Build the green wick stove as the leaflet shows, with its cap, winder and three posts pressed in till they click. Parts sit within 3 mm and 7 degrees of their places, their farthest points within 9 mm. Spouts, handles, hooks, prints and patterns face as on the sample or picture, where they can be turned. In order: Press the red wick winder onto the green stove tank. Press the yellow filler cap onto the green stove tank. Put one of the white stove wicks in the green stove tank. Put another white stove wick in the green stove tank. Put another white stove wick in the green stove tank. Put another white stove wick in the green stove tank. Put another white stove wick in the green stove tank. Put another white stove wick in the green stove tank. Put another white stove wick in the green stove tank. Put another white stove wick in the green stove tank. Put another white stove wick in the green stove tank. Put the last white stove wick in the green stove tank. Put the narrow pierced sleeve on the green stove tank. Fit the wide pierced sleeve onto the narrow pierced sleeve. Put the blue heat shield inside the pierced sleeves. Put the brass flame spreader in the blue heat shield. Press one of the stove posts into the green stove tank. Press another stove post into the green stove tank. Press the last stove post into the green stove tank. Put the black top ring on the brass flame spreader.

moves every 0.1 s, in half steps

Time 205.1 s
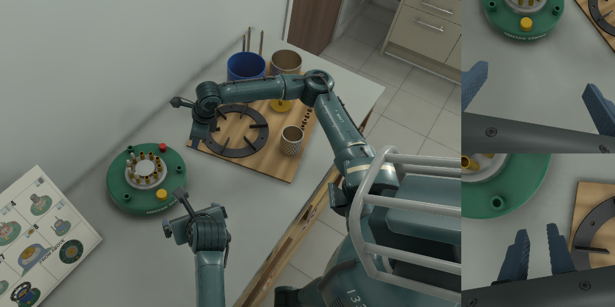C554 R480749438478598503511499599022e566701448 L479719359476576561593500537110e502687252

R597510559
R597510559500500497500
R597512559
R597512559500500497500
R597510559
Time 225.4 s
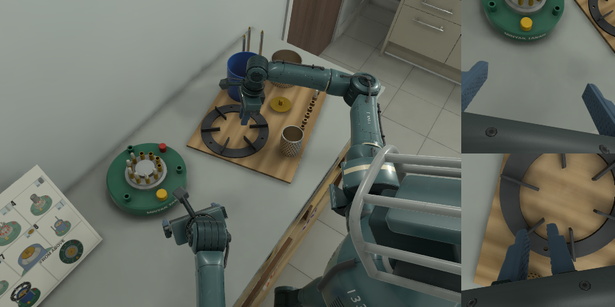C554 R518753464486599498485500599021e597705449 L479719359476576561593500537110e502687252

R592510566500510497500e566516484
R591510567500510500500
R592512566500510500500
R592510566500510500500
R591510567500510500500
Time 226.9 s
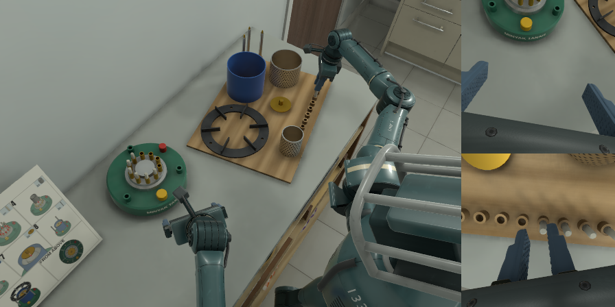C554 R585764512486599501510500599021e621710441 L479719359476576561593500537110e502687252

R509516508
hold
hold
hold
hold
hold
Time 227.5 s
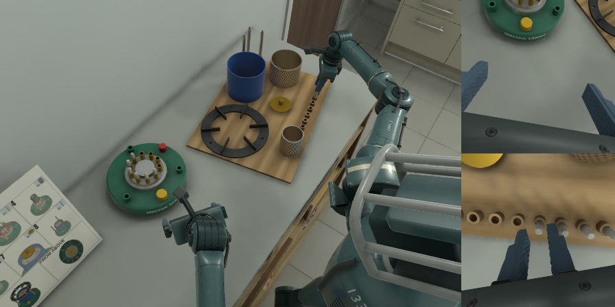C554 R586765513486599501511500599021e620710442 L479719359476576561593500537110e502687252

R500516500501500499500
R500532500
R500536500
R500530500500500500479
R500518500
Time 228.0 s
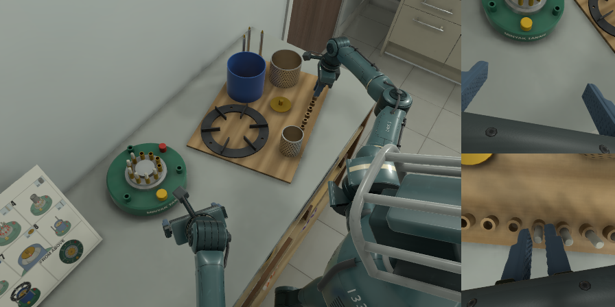C554 R586772513486599502511500599012e620712442 L479719359476576561593500537110e502687252

hold
hold
R500496500
R500484500
R499470499
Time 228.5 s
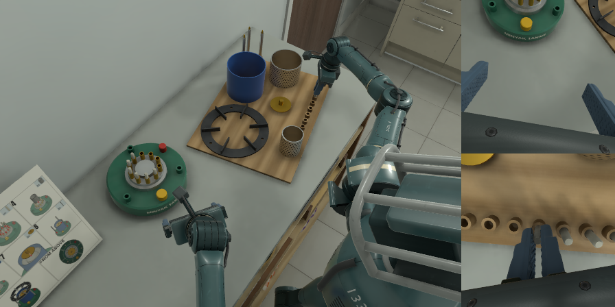C554 R586770513486599502511499599008e620712442 L479719359476576561593500537110e502687252

R487458490
R469452478
R442458459
R419468445
R406476436e500504500
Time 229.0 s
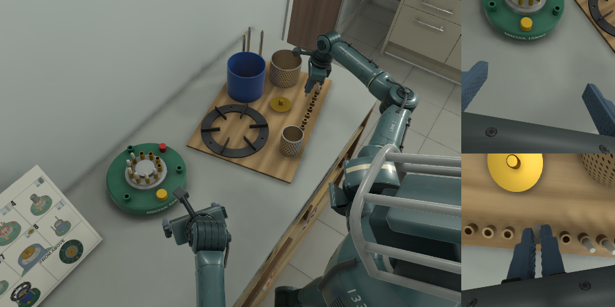C554 R572760504487599503511499599008e622709440 L479719359476576561593500537110e502687252

R405480434
R405482434
R405482434
R402482434
R405484434
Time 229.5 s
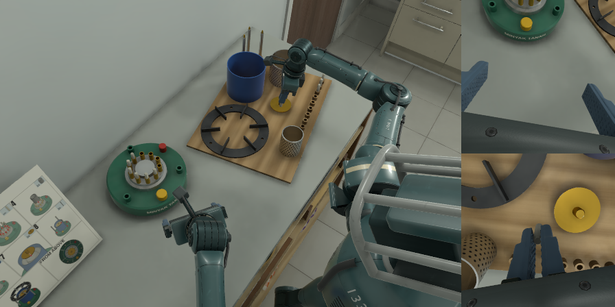C554 R547755486486599503511499599008e618708443 L479719359476576561593500537110e502687252

R405484434
R406484436
R405484434e441496520
R403482436e432498520
R403482436
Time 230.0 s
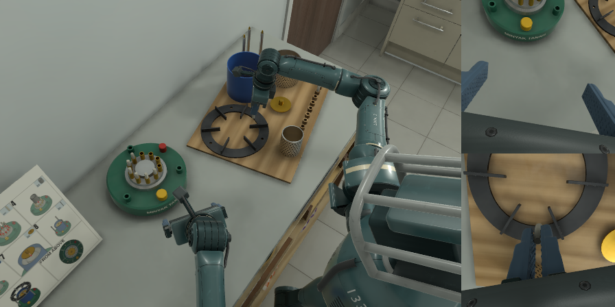C554 R522751469486599503511499599008e603706448 L479719359476576561593500537110e502687252

R405482434
R405484434499500499500
R406484436
R405484437
R405482437
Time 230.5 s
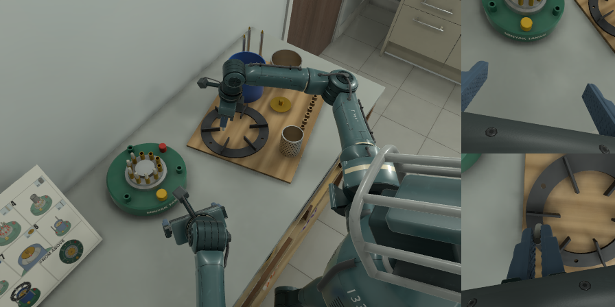C554 R497746452487599502511500599008e581704450 L479719359476576561593500537110e502687252

R405482434
R405482434e407484481
R405484437e405480474
R405482437e406480467
R405484434e404484458
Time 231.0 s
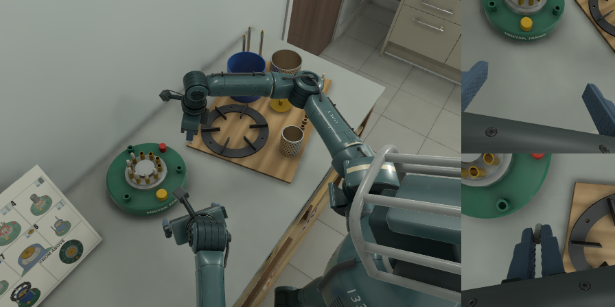C554 R472742435487599502511500599008e555699444 L479719359476576561593500537110e502687252

R403484436e406484450
R408492437500500503500
R416498443
R439512459
R466518478
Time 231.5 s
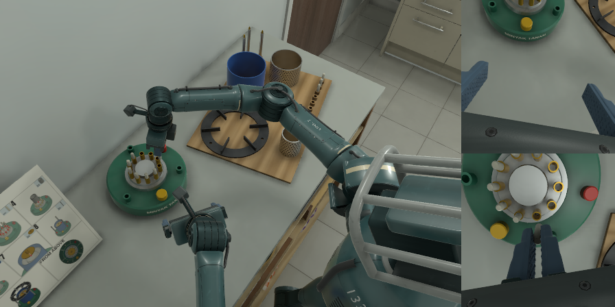C554 R452741421486599502511500599008e534697431 L479719358476576561593500537110e502687252

R487514493
hold
hold
R500500500
R500504500
R499516501
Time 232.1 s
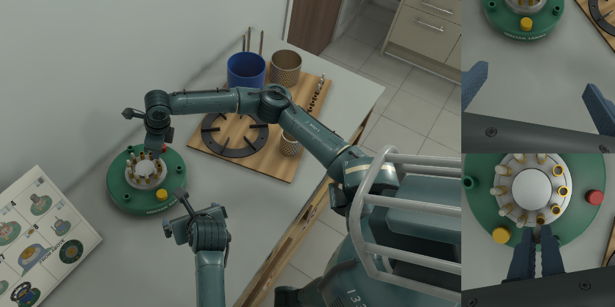C554 R450744420486599502511500599008e532698430 L479719359476576561593500537110e502687252

R500530503499500499500
R500536503
R501534501
R500532500
R500532500
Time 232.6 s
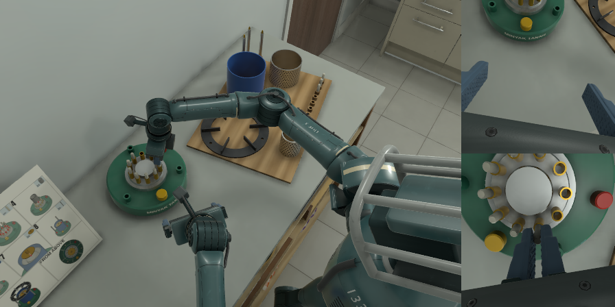C554 R450751421486599501511500599008e532702430 L479719359476576561593500537110e502687252

R500534500
R500532500
R500522500
hold
hold
hold
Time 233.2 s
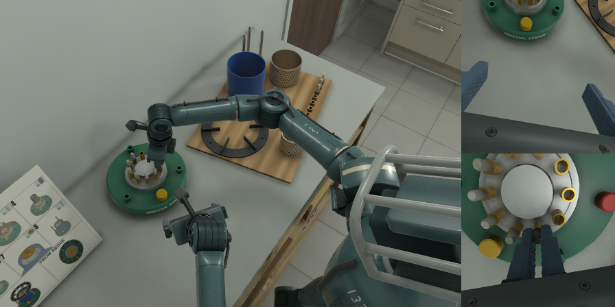C554 R450756421486599501511500599008e533704430 L479719358476576561593500537110e502687252

R500506500500500500510
R500504500
R500502500
R499494499
R499480499
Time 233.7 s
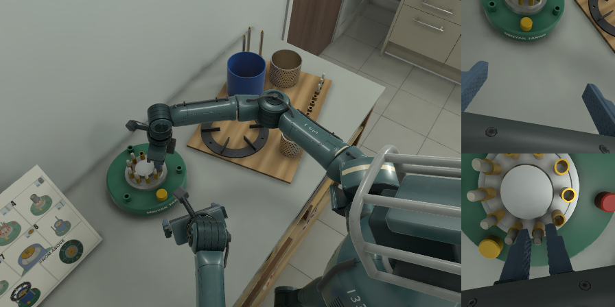C554 R450756421486599501511500599018e533704430 L479719359476576561593500537110e502687252

R500468500e499478499
R509458506e506478506
R521456515500502500503e519482515
R548468534500508500500e544488535
R573484552500516500500
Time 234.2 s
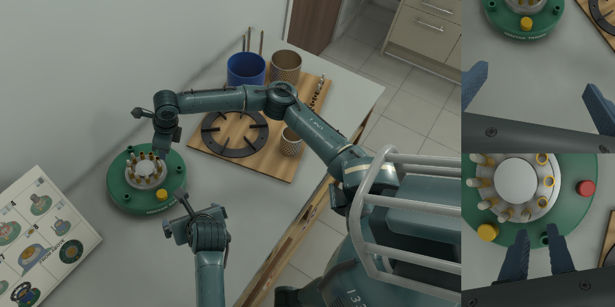C554 R455747424486599502513500599021e537699434 L479719358476576561593500537110e502687252

R588498564500522500500
R592504566500522500500
R594510567500520497500
R594512567500520497500
R594512567499520499500
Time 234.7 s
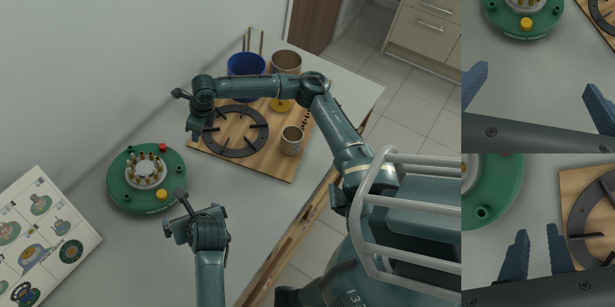C554 R481748443487599505533500594021e561702446 L479719359476576561593500537110e502687252

R592510566500520500500
R592510566500520500500
R592510566500520500500
R592512566499520499500
R592512566499520499500
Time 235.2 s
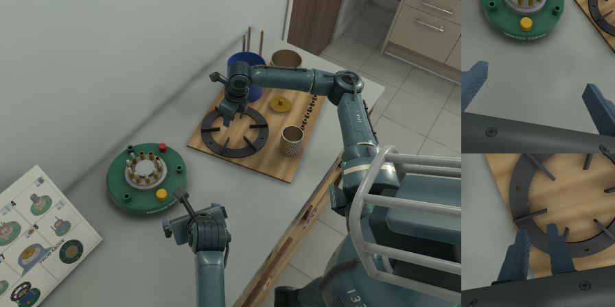C554 R506751461488599507550501587021e585704450 L479719359476576561593500537110e502687252

R591510567500520500500
R592510569501520499500
R594510567501520499500e572510487 Le500498500
R592510566500520500500e566514484
R592510566500520500500
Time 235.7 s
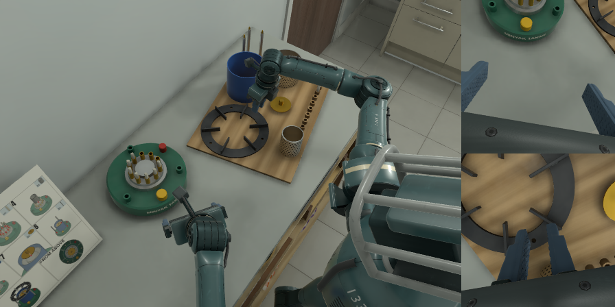C554 R528753477489599509564500577021e605706448 L479719359476576561593500537110e502687252

R594512567500520500500
R592510569500522500500
R591510567500522500500
R592510566501520499500
R594510567501520499500e527510487
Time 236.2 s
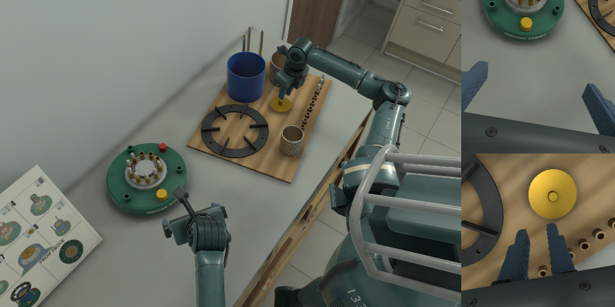C554 R555757496491599511578500562021e617707443 L479719359476576561593500537110e502687252

R594510567500520500500
R591512567500520500500
R591512567501520499500
R592512566501522499500
R587518563500522500500
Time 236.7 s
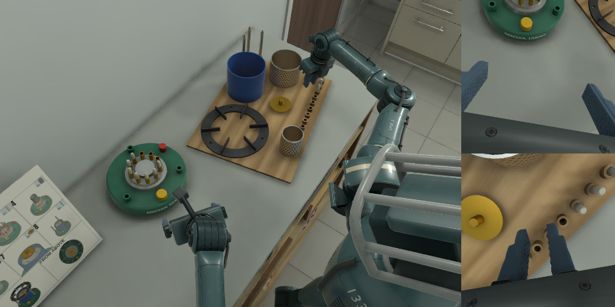C554 R579760513493599512589501546021e621708441 L479719359476576561593500537110e502687251

R577524556500518500500
R551528539501510499500
R528526522
R511516508
R503506503
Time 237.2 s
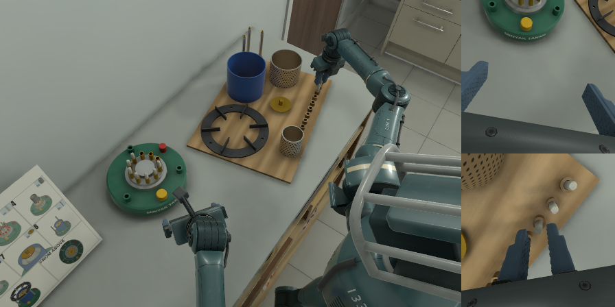C554 R589765521494599512591500541021e618709443 L479719359476576561593500537110e502687251

hold
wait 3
R499500499
hold
hold
hold
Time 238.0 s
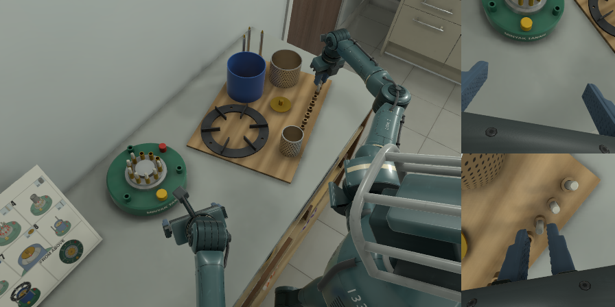C554 R589765520494599513591500541021e618709443 L479719359476576561593500537110e502687252

R501514499501502501500e506516497
R501530499e506516497
R500534500e500516500
R500526500500500500479e496508504
R500516500
